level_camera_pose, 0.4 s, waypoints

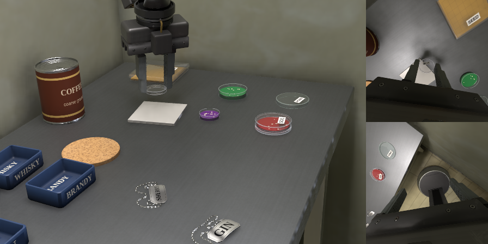R 349 235 838, 0 100 0, 93 0 36, 110. L -65 343 920, -6 99 13, 93 1 36, 38. Camera 1204, -2 42 91, 100 4 0
R587559459500600500593500536110 L484586480494599513593501536038

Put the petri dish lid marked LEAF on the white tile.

L484590468495599513593500536035
